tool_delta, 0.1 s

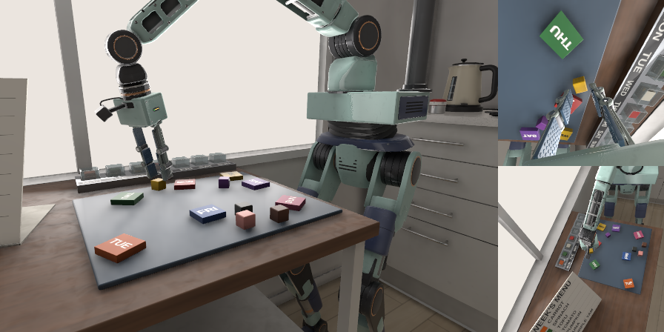R -222 178 719, 12 97 21, -87 1 49, 38. Base. Camera 235, 0 23 97, 100 0 0

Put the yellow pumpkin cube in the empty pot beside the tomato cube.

R501500506500500500500 B500500500
